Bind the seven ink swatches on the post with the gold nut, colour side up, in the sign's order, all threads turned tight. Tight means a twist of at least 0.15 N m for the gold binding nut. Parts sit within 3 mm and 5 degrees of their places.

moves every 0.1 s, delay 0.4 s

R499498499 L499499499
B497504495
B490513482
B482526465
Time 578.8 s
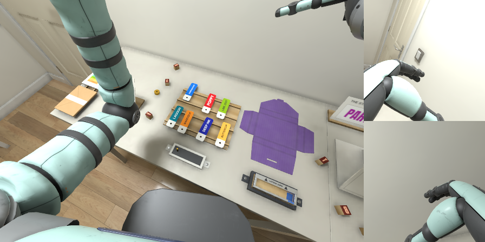C559 R549530331438541566572496570081t513490603i518589604m503590605e625529257 L465520363551529581584500446080t513510603i518411604m503411605e456581305

B475537451
B470544442
B469545440
B471543443
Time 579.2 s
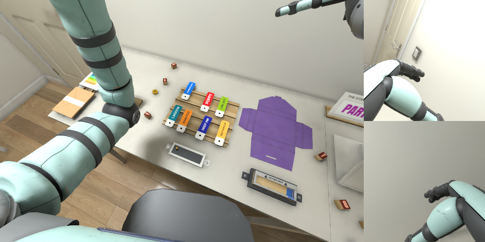C559 R548530330437541566571497570081t513490603i518589604m503590605e623529259 L464520362551530581584501447080t513510603i518411604m503411605e454581304

R503502504 B476536452
B483525465
B492512483
hold
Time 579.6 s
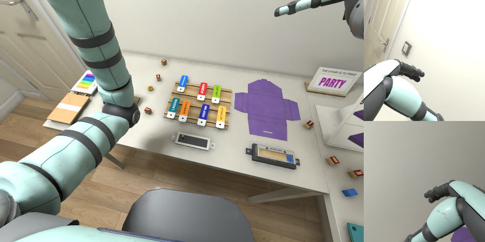C559 R549529331438541566572496570081t513490603i518589604m503590605e626529259 L465520363551528581584500446080t513510603i518411604m503411605e457581307

hold
hold
hold
hold
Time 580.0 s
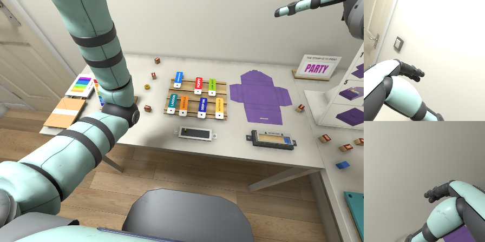C559 R549530332438542566572496570081t513490603i518589604m503590605e625529257 L465520364551529581584500446080t513510603i518411604m503411605e457581305

hold
hold
L500499500
hold
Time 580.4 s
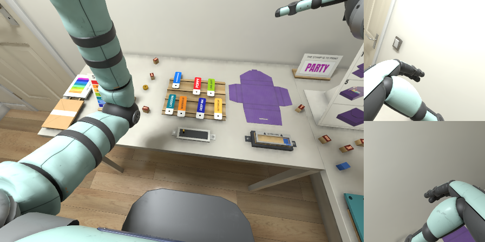C559 R549530331438541566572496570081t513490603i518589604m503590605e625529257 L465520363551529581584500446080t513510603i518411604m503411605e456581305

hold
Lm500502500
Li498500500m500517498
Li496500500m500540486
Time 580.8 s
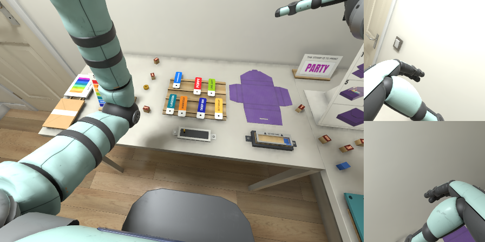C559 R549530331438541566572496570081t513490603i518589604m503590605e624529257 L465520363551529581584500446080t513510603i518411604m503411605e456581305

Li496500500m501547466
Li497500500m502534461
Lm502514471
hold
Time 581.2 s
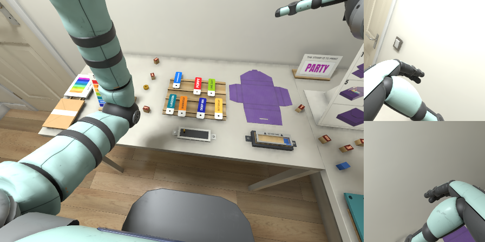C559 R549530331438541566572496570081t513490603i518589604m503590605e625529257 L465520363551529581584500446077t513510603i516411604m503430603e456581305

hold
hold
L501498499500501501500
L509496499501505506500
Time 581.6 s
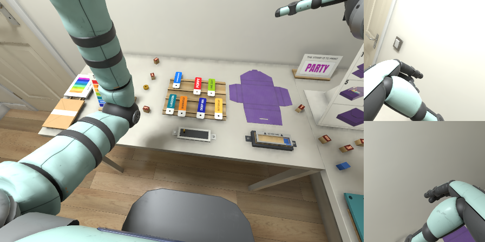C559 R549530331438541566572496570081t513490603i518589604m503590605e625529257 L465520363551529581584500446061t513510603i513411604m505463563e456581305

L522494499504511514500
L536493498506517523500e490497504
L548495495507522531500e489494505
L559500492509528539500e484492507
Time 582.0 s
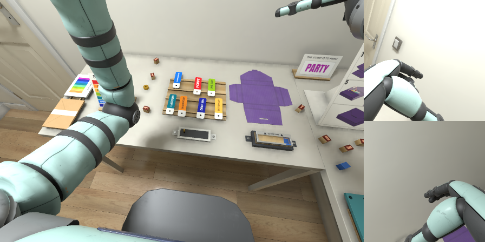C559 R549530331438541566572496570081t513490603i518589604m503590605e625529257 L467519363552531579583504444061t513510603i513411604m506463562e456581305

L564509488512532545500e480491508
L565521485513535549500e478490507
L563534482514537551500e476488507
L555546481515539551500e474488506
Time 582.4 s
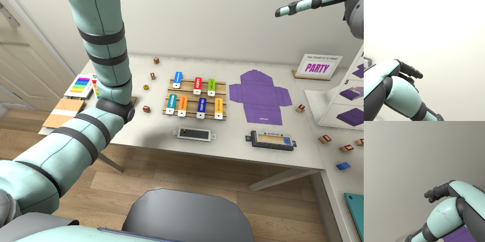C559 R549530331438541566572496570081t513490603i518589604m503590605e625529257 L488519361557549565550542424061t513510603i513411604m506463562e451578307

L544557482515539549500e473488506
L531562484514539544500e473487504
L519565486511537539500e474487503
L507563489509534533500e476486502
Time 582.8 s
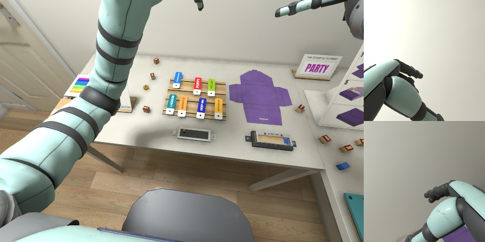C559 R549530331438541566572496570081t513490603i518589604m503590605e625529257 L515535354538576552464564433061t513511603i513411604m506463562e442573310

L498558493507531527500e477488501
L492551496505527521500e480489500
L489543498504521515500e483490499
L488533499503516511500e486492499
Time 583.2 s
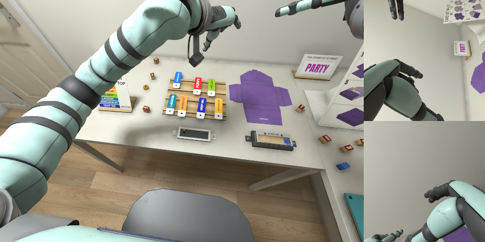C559 R549530331438541566572496570081t513490603i518589604m503590605e625529257 L524567349515583553405527485061t513510603i513411604m506463562e431567312

L490523500502512507500e491494499
L493514500501507504500e495496500
L496505499500503502500
hold
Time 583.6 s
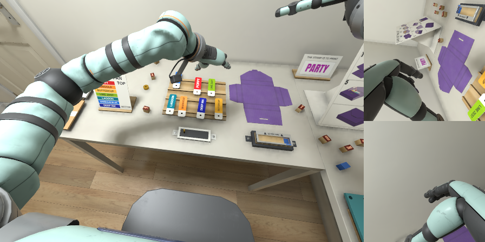C559 R549530331438541566572496570081t513490603i518589604m503590605e625529257 L520583348513583554401507513061t513510603i513411604m506463562e423563311

hold
hold
hold
hold
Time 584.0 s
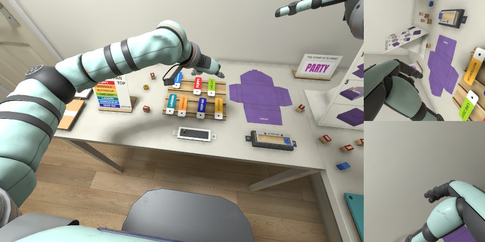C559 R549530331438541566572496570081t513490603i518589604m503590605e625529257 L518587348513583554402503519061t513510603i513411604m506463562e421562311

L499497498
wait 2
L499498499
hold
R499499499 L499499499
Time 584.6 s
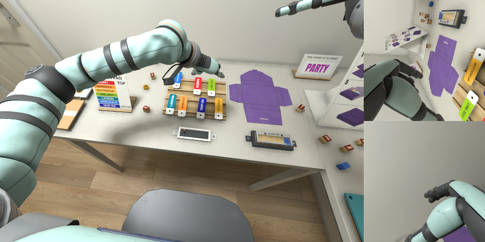C559 R549530331438541566572496570081t513490603i518589604m503590605e625529257 L518587348513583554402503519061t513510603i513411604m506463562e421562311

R499504500e500508503 L499504499e500504502
R499513501e501518506 L499513500499500500500e499510505
R500521501499500500500e501525508 L500522500e499518507
R500525501e502527508 L500525500e499521508
R499524500e502526507 L499524500e498521508
R499519498e502523507 L499518499e498519509
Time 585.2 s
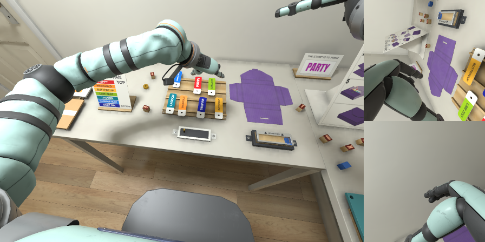C559 R548531330438541566571496570081t513490603i518589604m503590605e625530257 L518587347513584553402503519061t513510603i513411604m506463562e420561311

R499511496501500500500e501520507 L499511497e499516510
R498503495e500514506 L499503497501500500500e499508509
R498497496 L499497498
hold
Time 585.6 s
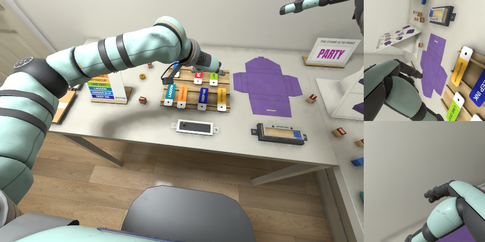C563 R548530324437542566571497570081t513490603i518589604m503590605e625528253 L517586340513584553402503519061t513511603i513411604m506463562e418557307

hold
hold
L500502500
L500511500t500494501i500505501
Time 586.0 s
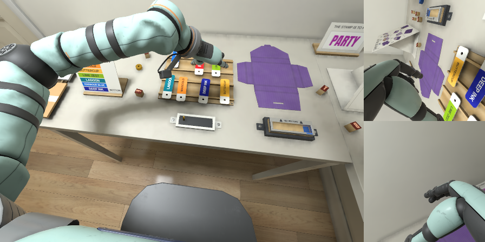C564 R547525320437542566571496570081t513490603i518589604m503590605e625526251 L516582338513583554402503519061t513510603i513411604m506463562e417555307

L499520499t500491500i500510498
L499526499t500488495i500512494
L499529499t500487488i500513487
L500526498t500489488i500511489
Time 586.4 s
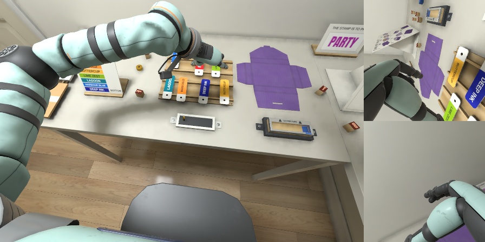C564 R547526321437542566571497570081t513490603i518589604m503590605e625527252 L517585338513584553402503519059t513509604i513412604m506463562e417556307

L500520498t500490491i500510493
L499511499t500497499i500502500
Lt501487498i502512496m500500498
Lt500499498i500502499m499500500
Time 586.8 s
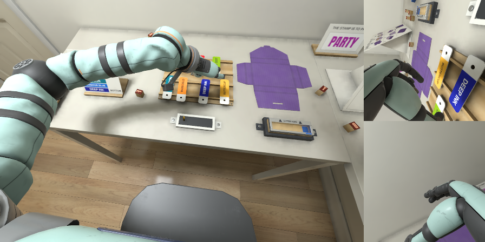C564 R547526321437542566571497570081t513490603i518589604m503590605e625527252 L517597338513584553402503519033t513493595i513430594m506463562e417564305

Lt500500498
L500500499t500502499m500500501
L498509496
L496518494
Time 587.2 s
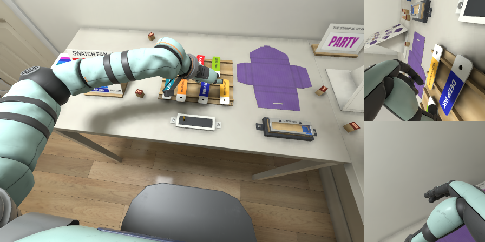C564 R547526321437542566571497570081t513490603i518589604m503590605e625527252 L517600338513584553402503519020t513484591i514439591m505463562e417566304

L497520494
L498518496
L498511497
hold
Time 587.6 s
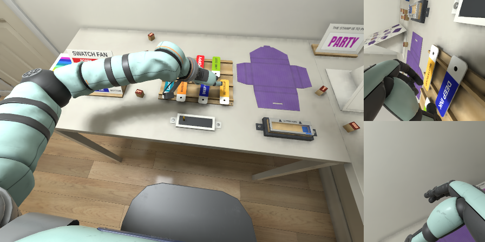C564 R547526321437542566571497570081t513490603i518589604m503590605e625527252 L516606337513584553402503519023t513485590i513436591m505463562e417569303

hold
hold
Lt501496500i501505500
L500499500
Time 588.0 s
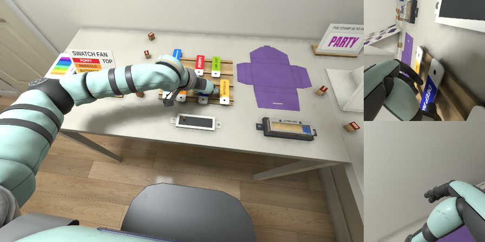C564 R547526321437542566571497570081t513490603i518589604m503590605e625527252 L515610336513584553402503519023t513485590i513436591m505463562e416573302

Lt500496500
Lt500497500i500505500
hold
Lt500501500i499500500
L499499499t500500499i500501499m500500499
Lm500500498
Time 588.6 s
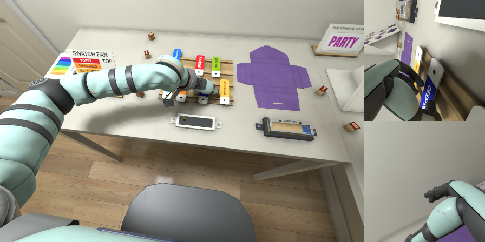C564 R547526321437542566571497570081t513490603i518589604m503590605e625527252 L516610336513584553402503519016t514481591i514442591m505463562e416573302

Lt500498500i500502500m500500497
Lt500498500
Lm500500498
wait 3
L499488498500502500500
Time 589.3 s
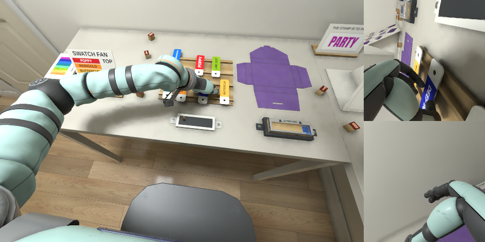C564 R547526321437542566571497570081t513490603i518589604m503590605e625527252 L516610336513584553402503519016t514481591i514442592m505463559e416573302

L498478495500505500500
L496479489500514500500
L494486482500524500500
L492492479500529499500
L492497478500531499500e493498497
L492499478500531500500e499506497
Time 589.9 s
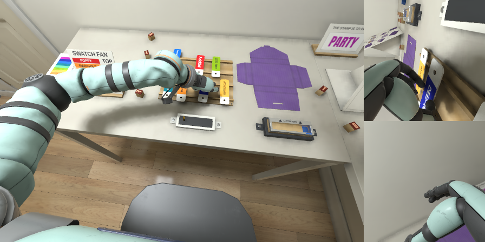C564 R547526321437542566571497570081t513490603i518589604m503590605e625527252 L515604334518584552404503529016t514481591i514442592m505463559e414567303

L492500478500532500500
R500499499 L493500478499532500500
L494499478499532500500
L494499478500532500500
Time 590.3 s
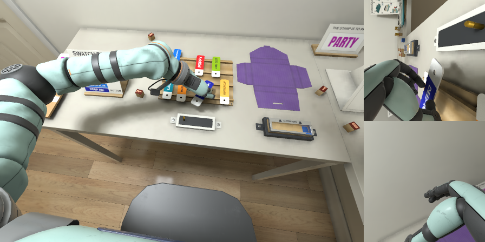C564 R547526321437542566571497570081t513490603i518589604m503590605e625527252 L512602324539583539427503568016t514481591i514442592m505463559e411564302

L494500478500531500500
L494500479499530500500
L494500481499528500500
L496499485500522500500
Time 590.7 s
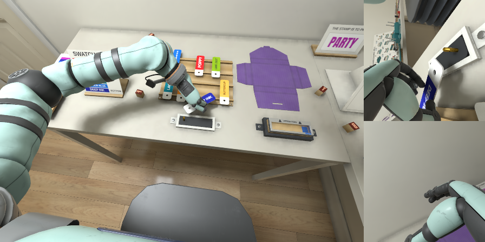C564 R547526321437542566571497570081t513490603i518589604m503590605e625527252 L510603314553583516467503594016t514481591i514442592m505463559e414566303

L497499489500515501500
L498499494500508501500
hold
L499499499
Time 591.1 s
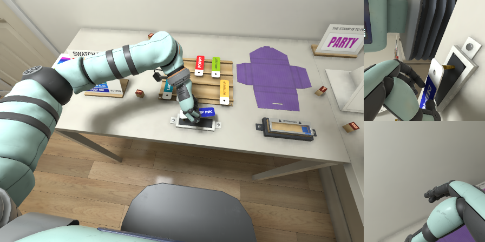C564 R547526321437542566571497570081t513490603i518589604m503590605e625527252 L508603306556583495504504600016t514481591i514442592m505463559e420566305

hold
L499500499
L499506499i500503498
L500514500500500501500
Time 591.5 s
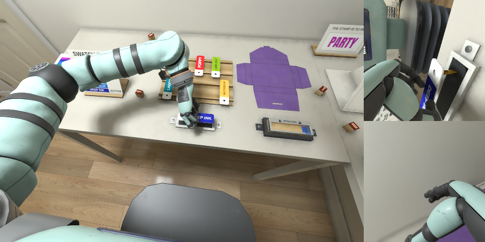C564 R547526321437542566571497570081t513490603i518589604m503590605e625527252 L507603304554583489514504599016t514481591i514442592m505463559e422565306

L500517500
L499515499
L499508499
hold
hold
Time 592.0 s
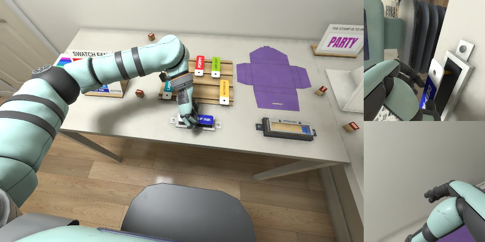C564 R547526321437542566571497570081t513490603i518589604m503590605e625527252 L508608304554584489514504599016t514481591i514442591m505463559e423568305

Li500502499
Lt500500499i500501500
Lt500501500i500499500
Lt500502500
Lt500503500i500497500
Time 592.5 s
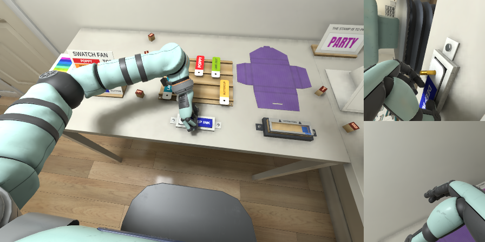C564 R547526321437542566571497570081t513490603i518589604m503590605e625527252 L508611304553584489514504599016t514481591i514442591m505463559e423570305

Lt499504500i499495500m500500502
Lm500500503
Lt500501500
Li500499500m500500502
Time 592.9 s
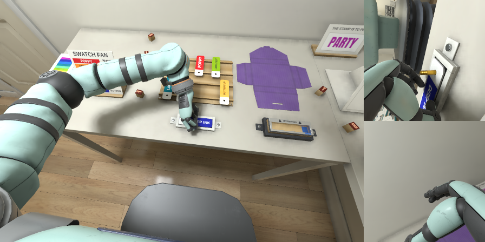C564 R547526321437542566571497570081t513490603i518589604m503590605e625527252 L508611304553584489514504599018t514483591i514441591m505463559e423570305

hold
L499496499e501495502
L499484499
L498473502500498500500
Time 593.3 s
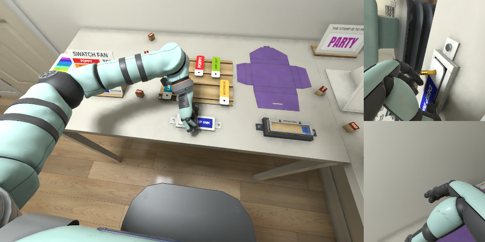C564 R547526321437542566571497570081t513490603i518589604m503590605e625527252 L508611304553584489514504599023t513485591i513436591m505463562e423570305

L495472517500489502500
L491477533500479505500
L488486544499471507500
L487492551499467507500
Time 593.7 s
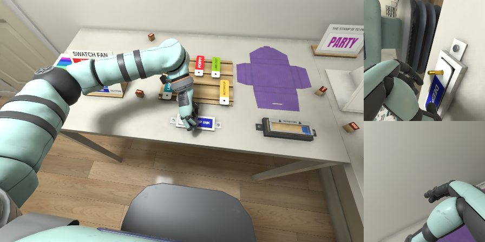C564 R547526321437542566571497570081t513490603i518589604m503590605e625527252 L507604306553584491510504599022t514485591i514436591m505463562e422565306

L486494554498466507500
L486495554497465507500e495487502
L487495554497465506500e499486503
L487494554497465506500
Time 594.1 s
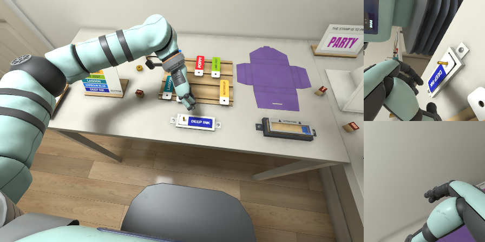C564 R547526321437542566571497570081t513490603i518589604m503590605e625527252 L502599324545589509472504596022t514485591i514436591m505463562e417559306

L487494554496465505500
L487495554495466504500
L488495551494468504500
L490496545495471503500
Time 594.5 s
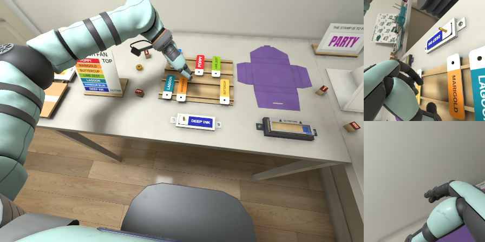C564 R547526321437542566571497570081t513490603i518589604m503590605e625527252 L496597349527593523427504568022t514485591i514436591m505463562e416553307

L492497534497478502500
L494497522498485501500
L497498510
L499498502501498500500
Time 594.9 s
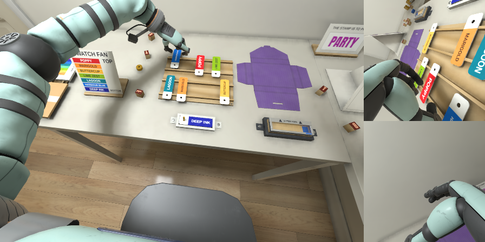C564 R547526321437542566571497570081t513490603i518589604m503590605e625527252 L490595371511597523404505526022t514485591i514436591m505463562e423550309

hold
L499499498
L499501498
L500509498
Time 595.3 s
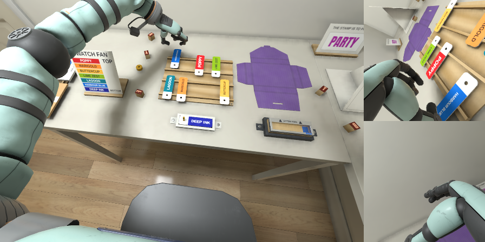C564 R547526321437542566571497570081t513490603i518589604m503590605e625527252 L488595378507597522401504513022t514485591i514436591m505463562e427549310

L500518499e508507500
L500523499e509510500
L499525498
L499523498
